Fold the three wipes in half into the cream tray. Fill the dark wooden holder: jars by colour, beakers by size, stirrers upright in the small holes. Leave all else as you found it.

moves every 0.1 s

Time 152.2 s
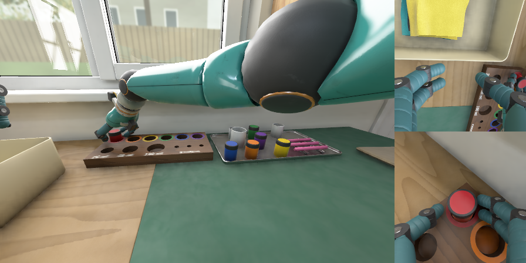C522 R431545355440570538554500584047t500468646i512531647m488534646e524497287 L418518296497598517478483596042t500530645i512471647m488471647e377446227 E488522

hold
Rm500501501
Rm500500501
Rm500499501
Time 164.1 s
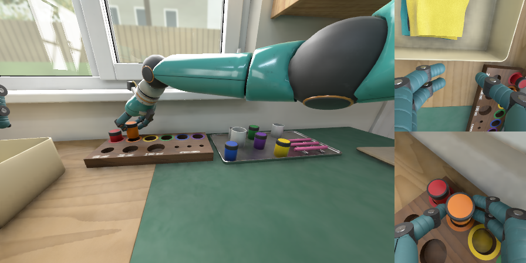C522 R446538359443571541559500581032t500475645i512524647m488524647e542497294 L418518296497598517478483596042t500530645i512471647m488471647e377446227 E488522

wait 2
R500501500
hold
R501502499
R501503499
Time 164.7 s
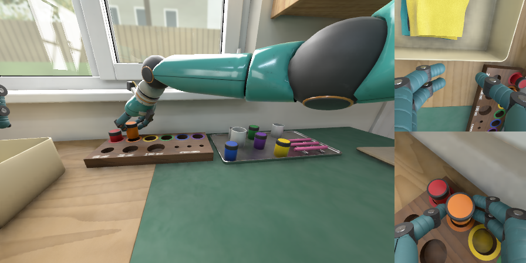C522 R446538359443571541559500581032t500475645i512524647m488524647e542498294 L418518296497598517478483596042t500530645i512471647m488471647e377446227 E488522

R501503499
R500503499
R500504500
R500505500
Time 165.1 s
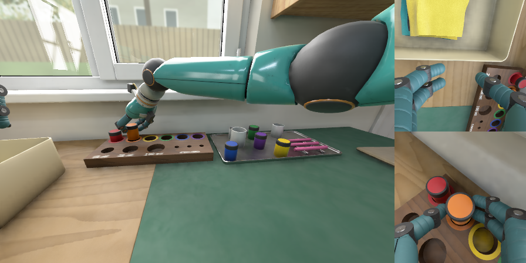C522 R446540358443571541559500581032t500475645i512524647m488524647e542498294 L418518296497598517478483596042t500530645i512471647m488471647e377446227 E488522

R500505500
R500504500
R500504500
R500504500
